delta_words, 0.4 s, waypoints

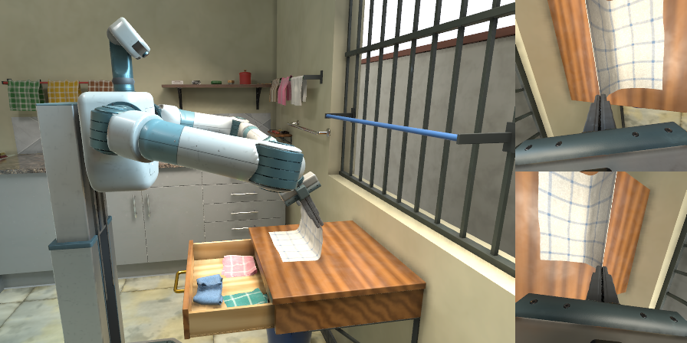R 202 423 1040, 49 87 8, 86 -49 14, 2. L 165 423 1267, 49 87 8, -86 49 -14, 2. Base. Camera 1372, 0 23 97, 100 1 0

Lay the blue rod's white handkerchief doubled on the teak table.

R left 74 down 72 near 9 tipaway 2 tipright 12 close 2 L left 74 down 72 near 11 tipaway 2 cw 1 tipright 12 close 2 B500500500
